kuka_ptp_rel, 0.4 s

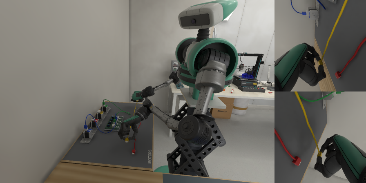R joints 7 42 -47 115 -25 -93 35, 376 -289 47, -1 -74 -67, 100 0 -1, 4, tips 18 33 106, 18 60 108, 7 44 65, -10 41 58, -22 41 52. L joints 17 38 -60 113 -25 -101 38, 378 242 52, 0 75 -66, -100 0 0, 4, tips 18 -33 106, 18 -60 108, 6 -43 65, -10 -41 58, -22 -40 53. Torso joints 381. Base. Camera 269 892 562, 9 -94 -34, -99 -10 2

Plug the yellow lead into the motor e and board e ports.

R: PTP_REL {A1 -0.26, A2 4.74, A3 11.38, A4 10.95, A5 18.40, A6 1.11, A7 0.35}
R: GRIP(0.3)
R: SET_thumb({thumb_x -0.1, thumb_y 4.0, thumb_z -1.7})
R: SET_index({index_x 0.8, index_y -2.3, index_z -2.0})
R: SET_middle({middle_x 0.0, middle_y 0.0, middle_z -1.1})
R: SET_ring({ring_x 0.1, ring_y 1.0, ring_z -0.9})
L: PTP_REL {A1 3.30, A2 0.95, A3 10.74, A4 8.84, A5 15.58, A6 1.06, A7 -1.23}
L: GRIP(0.0)
L: SET_thumb({thumb_x 0.0, thumb_y -3.0, thumb_z -1.8})
L: SET_index({index_x 0.1, index_y 3.1, index_z -1.8})
L: SET_middle({middle_x 0.0, middle_y -1.0, middle_z -0.9})
L: SET_little({little_x -0.4, little_y -0.9, little_z -0.9})
